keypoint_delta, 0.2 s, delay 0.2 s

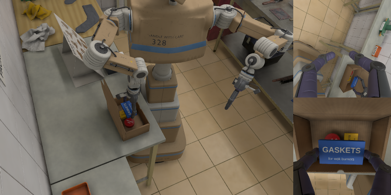R -48 1083 737, -15 99 -6, -41 0 91, 93, tips 0 -56 146, 0 53 146. L 433 931 663, -35 82 -46, -49 -58 -65, 30, tips 0 23 146, 0 -23 146. Base. Camera 1189, 4 80 60, 100 -5 0

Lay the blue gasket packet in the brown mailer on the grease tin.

R501547500495500513507500486t500510500i500484500 L500500500498498497502503503t500501500i500500500 B500500500
